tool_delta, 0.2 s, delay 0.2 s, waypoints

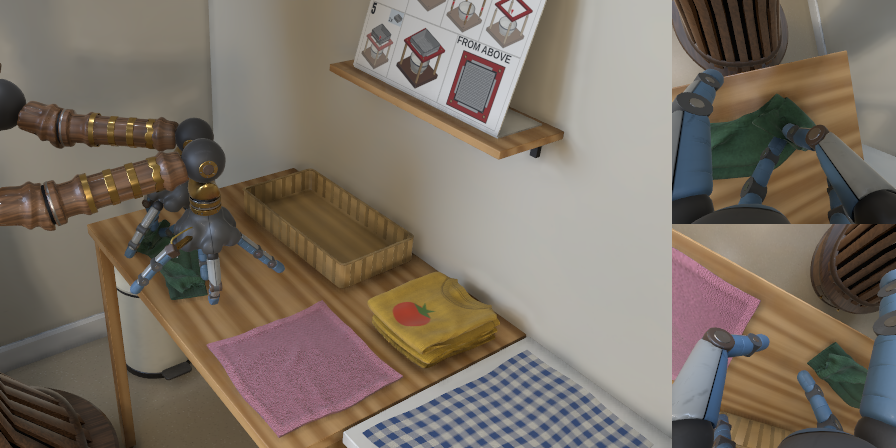R -213 909 1243, 0 100 0, -31 0 95, 65, tips 0 -42 179, 146 0 158, 0 43 178, -146 0 157. L -370 944 1509, -36 92 15, -85 -39 35, 1, tips 0 11 181, 116 0 177, -1 -9 179, -120 0 175. Base. Camera 998, 3 52 86, 100 -5 0

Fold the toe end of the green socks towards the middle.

R500501500500500500501t500499500i500500500m500500500r501500501 L500484511496500501499t500464473i501500500m501543461r504500501 B500500500
